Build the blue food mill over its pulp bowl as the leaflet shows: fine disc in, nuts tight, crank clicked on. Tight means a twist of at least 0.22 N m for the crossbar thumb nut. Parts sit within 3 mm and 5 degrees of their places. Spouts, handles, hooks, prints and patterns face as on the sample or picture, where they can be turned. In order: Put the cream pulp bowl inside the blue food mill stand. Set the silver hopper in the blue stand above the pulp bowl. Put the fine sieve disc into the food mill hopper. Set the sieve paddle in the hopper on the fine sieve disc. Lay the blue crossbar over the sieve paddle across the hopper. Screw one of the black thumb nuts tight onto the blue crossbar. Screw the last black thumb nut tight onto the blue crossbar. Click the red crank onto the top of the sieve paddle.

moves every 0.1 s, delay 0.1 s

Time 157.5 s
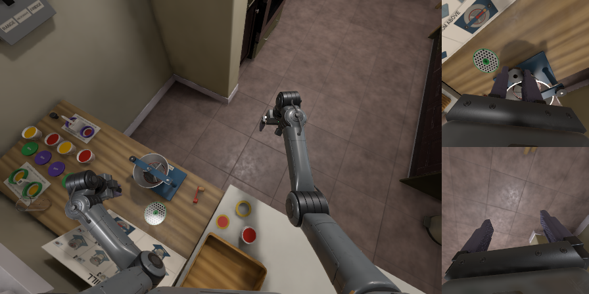C570 R562690343500600500400500502094e563635252 L390704270500600500467500594029e448652207

B499475519
B500489509
hold
hold
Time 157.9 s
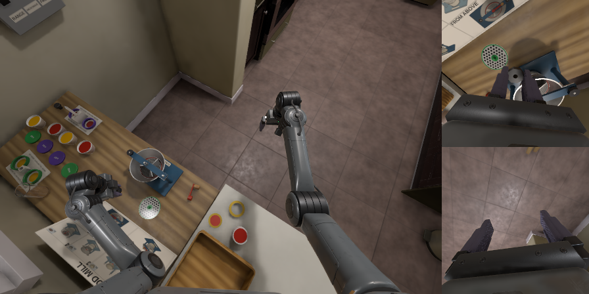C569 R559692350500600500400500505094e559637259 L385706282500600500470500595029e443654216

hold
hold
hold
hold
L510500504500484500500
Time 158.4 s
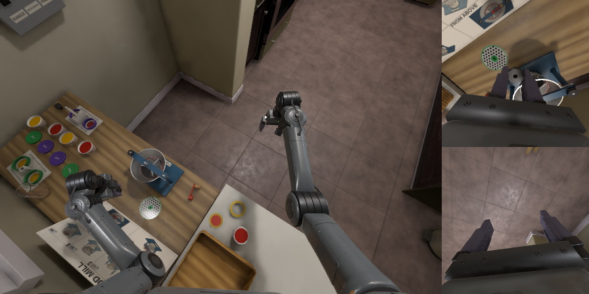C569 R559692350500600500400500505094e559637259 L385706282500600500470500595029e444654216

L519500508500467500500
L520501508500459500500
L516501506500454500500
L515500506500452500500
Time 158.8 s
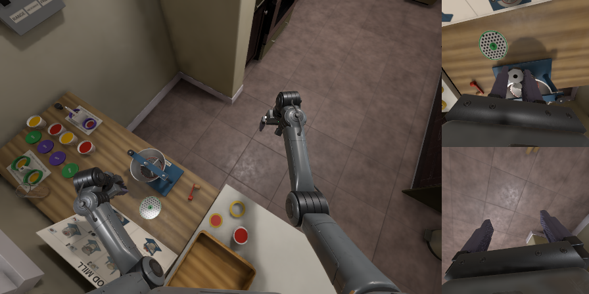C569 R559692350500600500400500505094e559637259 L391706284500600500434500575029e443654212

L515500506500452500500
L515500506500451500500
L515500506500451500500
L514500505500452500500
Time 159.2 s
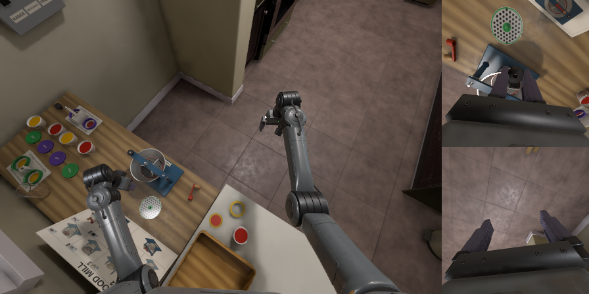C569 R559692350500600500400500505094e559637259 L398706287500600500401500510029e441654207

L514500506500452500500
L515501506500451500500
L515501505500451500500
L514500505500452500500
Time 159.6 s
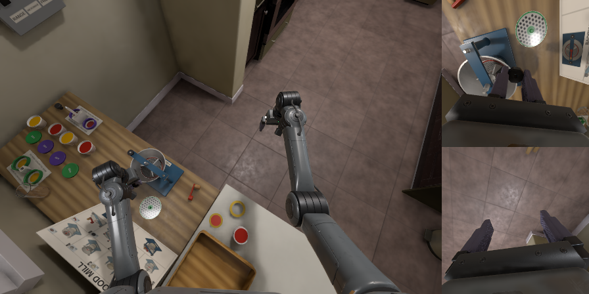C569 R559692350500600500400500505094e559637259 L405706289500600500420500440029e436654205

L515500506500452500500
L515500507501451500500
L515500506501451500500
L515500506500452500500
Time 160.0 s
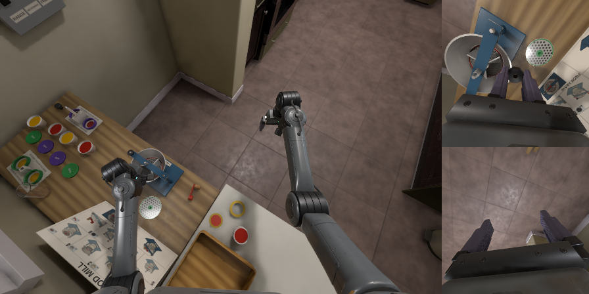C569 R559692350500600500400500505094e559637259 L411707291500600500483500402029e431654205

L514500506500452500500
L514500506500451499500
L515501506500451499500
L515501506500452500500
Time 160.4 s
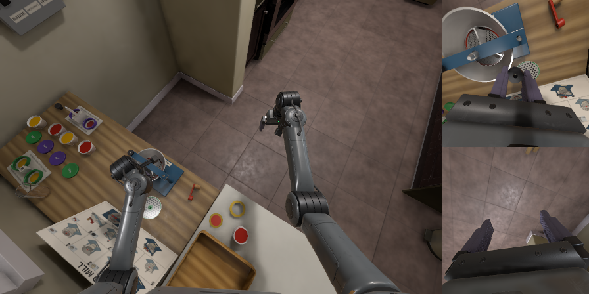C569 R559692350500600500400500505094e559637259 L418707294500600500554500416029e426654209

L515501505500452500500
L516500506500452500500
L517502507499454500500e496499514
L515506506499468500500
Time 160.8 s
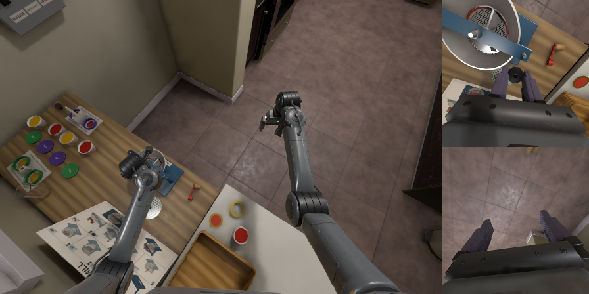C569 R559692350500600500400500505094e559637259 L425707296500600500597500475029e421653215

L513509504500483500500
L507506502501493500500
hold
L500500501500500500500
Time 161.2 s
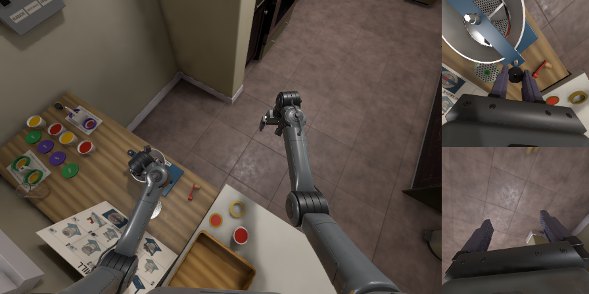C569 R559692350500600500400500505094e559637259 L430710298500600500600500507029e425654218

hold
L500500500
hold
hold
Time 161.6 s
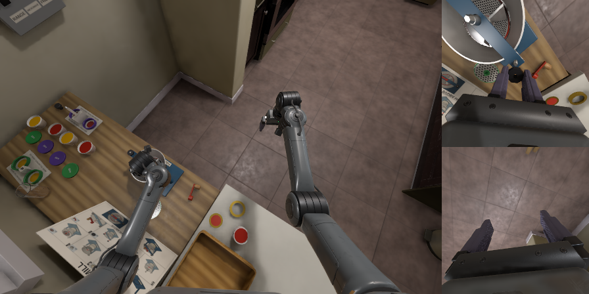C569 R559692350500600500400500505094e559637259 L430710299500600500600500508029e425654218

hold
L499499500
hold
L499500500500499500500
hold
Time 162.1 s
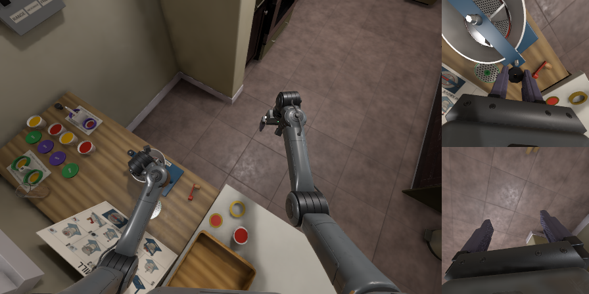C569 R559692350500600500400500505094e559637259 L429710299500600500600500507029e424654218

hold
L501505504
L501509507
L501510506
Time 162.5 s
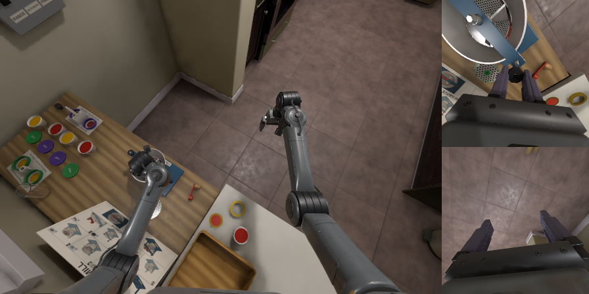C569 R559692350500600500400500505094e559637259 L429711299500600500600500509029e426654219

L499509502
L500508500
L500508500
L500509501
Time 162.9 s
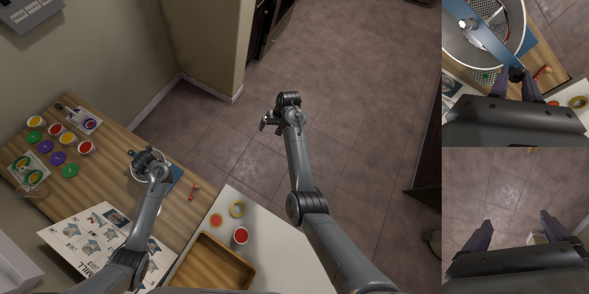C569 R559692350500600500400500505094e559637259 L430715301500600500600500508029e433654220

L500509500
hold
L500501500
hold
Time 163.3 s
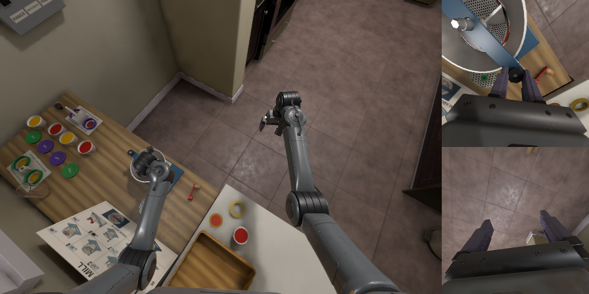C569 R559692350500600500400500505094e559637259 L430718301500600500600500508029e438654220

hold
L500501500500524500500
L500501500500547500500
L500501500500554500500
L500501500500555500500
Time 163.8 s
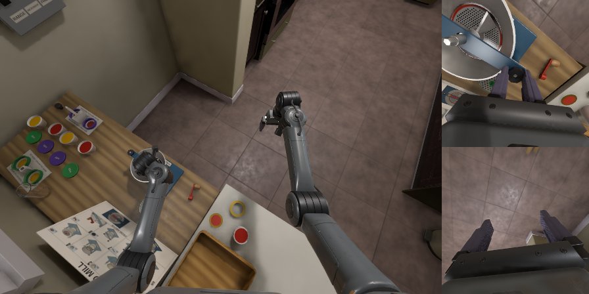C569 R559692350500600500400500505094e559637259 L430718301500600500597500474029e437655218

L500501500500556500500
L501501500500555500500
L501501500500555500500
L501501499500556500500
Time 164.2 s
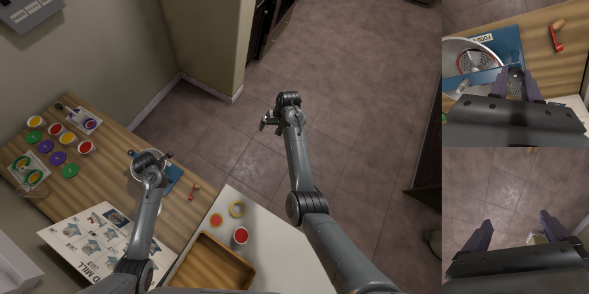C569 R559692350500600500400500505094e559637259 L430718301500600500546500411029e436655214

L501501499500555500500
L501501499500555500500
L501501499500555500500
L501501499500554500500
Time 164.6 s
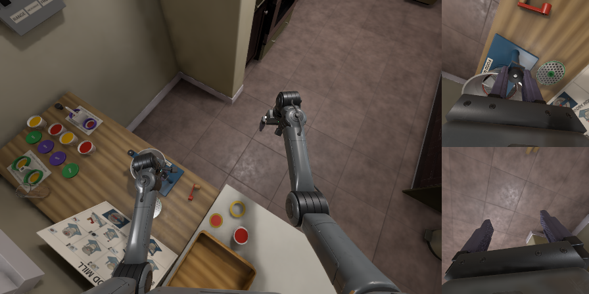C569 R559692350500600500400500505094e559637259 L430718301500600500464500407029e436655211

L501501499500554500500
L501501499500555500500
L501501499500555500500
L501501499500554500500
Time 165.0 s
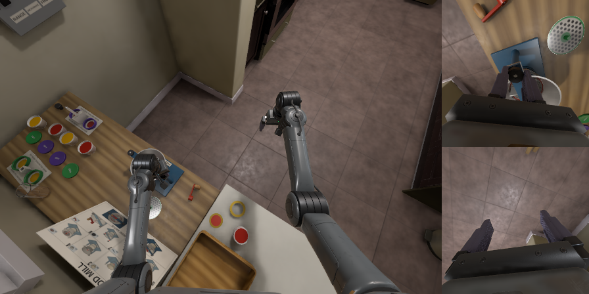C569 R559692350500600500400500505094e559637259 L430718301500600500406500465029e436655211

L500501499500554500500
L500501499500554500500
L500501499500554500500
L500501499500554500500
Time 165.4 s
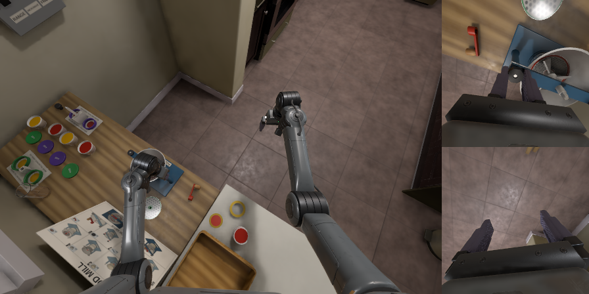C569 R559692350500600500400500505094e559637259 L430718301500600500411500546029e435655213

L500501499500555500500e495500513
L500500499500555500500
L500500499500554500500
L500500499500554500500
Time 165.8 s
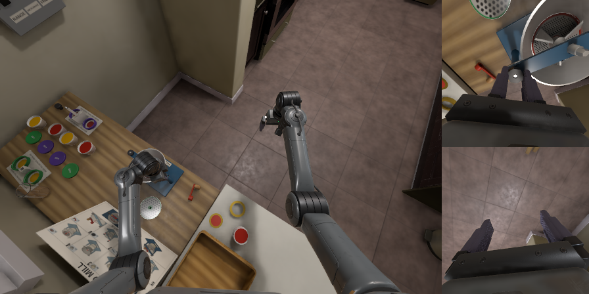C569 R559692350500600500400500505094e559637259 L430718301500600500475500597029e434655218

L500500499500554500500e496499506
L500500499500554500500e500499500
L500500499500554500500e501500499
L500500499500555500500e501500499
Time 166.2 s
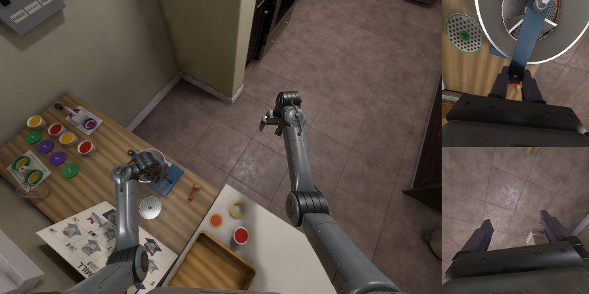C569 R559692350500600500400500505094e559637259 L430718301500600500555500584029e432654221

L500500499500555501500e500500501
L500500500500550500512e500500501
L500500500500531500500
hold
